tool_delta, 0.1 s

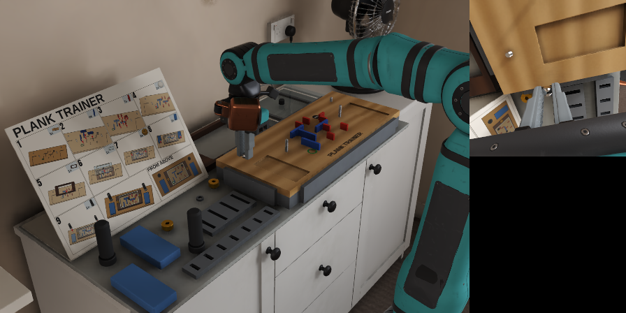R 6 680 1186, -1 100 -1, 76 0 -65, 14. Camera 792, -1 50 86, 100 3 0

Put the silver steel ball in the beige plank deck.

R561528489500501500486
